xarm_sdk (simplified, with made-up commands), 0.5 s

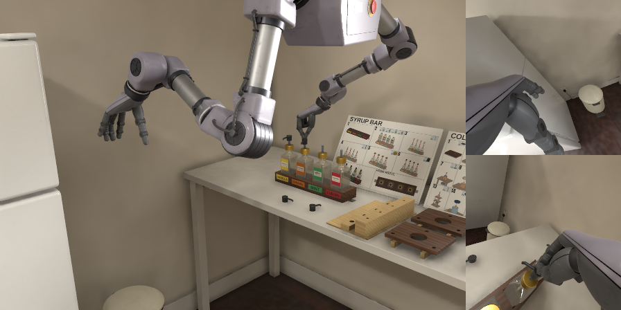R 321 -510 220, 2 11 -99, 98 18 4, 0, tips 15 44 123, 21 51 125, 5 44 121, -11 40 61, -27 38 56. L 430 329 395, 0 0 -100, -100 0 0, 96, tips 15 12 123, 26 -105 124, 5 -106 125, -16 -106 122, -40 -102 103. Base. Camera -504 1157 703, 56 -78 -29, -82 -57 -4
right.set_servo_cartesian([320.9, -510.0, 220.1, 177.5, -5.8, 100.8])
right.set_gripper_position(0)
right.move_thumb(15.4, 44.1, 122.9)
right.move_index(20.7, 50.7, 125.2)
right.move_middle(5.0, 44.2, 121.0)
right.move_ring(-11.4, 40.5, 60.9)
right.move_little(-27.2, 37.9, 55.8)
left.set_servo_cartesian([430.1, 328.8, 394.8, -180.0, -0.1, -90.0])
left.set_gripper_position(850)
left.move_thumb(15.0, 12.0, 123.1)
left.move_index(25.9, -105.4, 124.4)
left.move_middle(5.0, -106.2, 125.3)
left.move_ring(-16.1, -106.3, 121.7)
left.move_little(-39.7, -102.0, 103.2)
base.move(0.0, 0.0, 0.0)

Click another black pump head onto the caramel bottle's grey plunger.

right.set_servo_cartesian([316.9, -508.3, 229.2, 177.7, -5.8, 100.4])
right.set_gripper_position(246)
right.move_thumb(14.9, 20.3, 124.5)
right.move_index(22.3, 70.1, 125.4)
right.move_middle(5.0, 70.5, 124.8)
right.move_ring(-11.5, 39.9, 65.6)
right.move_little(-27.2, 37.9, 59.5)
left.set_servo_cartesian([429.9, 330.7, 396.0, -180.0, 0.0, -90.0])
left.move_thumb(15.0, 11.9, 123.1)
base.move(0.1, 0.0, 0.0)
